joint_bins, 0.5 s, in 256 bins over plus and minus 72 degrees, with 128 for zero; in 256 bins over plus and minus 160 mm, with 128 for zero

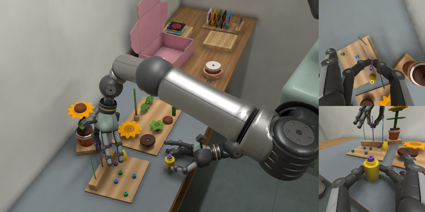R joints -22 -6 -16 103 -26 -9 77, 470 83 36, 74 65 -17, 66 -75 0, 29, tips 0 -24 144, 23 78 145, 0 22 146, -23 78 145. L joints 103 3 -140 58 -71 23 -53, 663 233 124, 2 37 -93, 97 -24 -7, 0, tips 0 10 144, 23 -88 141, 0 -8 146, -23 -87 140. Torso joints 736. Base. Camera -27 843 1061, 45 -62 -64, -82 -57 -2

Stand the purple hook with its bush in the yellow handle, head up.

128 128 128 128 128 128 128 28 128 128 128 128 128 128 128 128 128 128 128 128 137 134 131 143 130 124 122 0 128 128 128 128 129 129 128 128 128 128 133 131 128 128 128 128
